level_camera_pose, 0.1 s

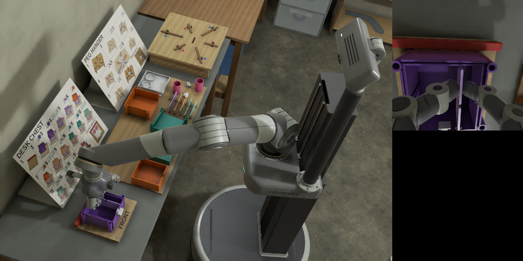R -217 1517 896, 3 100 9, 29 -9 95, 2, tips 0 -10 174, 30 94 176, 0 15 177, -30 95 176. Base. Camera 1608, 7 77 63, 100 -9 0
R446879474503600509529491595002t500500500i500500500m500500500r500500500 B500500500

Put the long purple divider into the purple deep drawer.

R446874474503600508529491595014t500490501i500514493m500505500r500515492
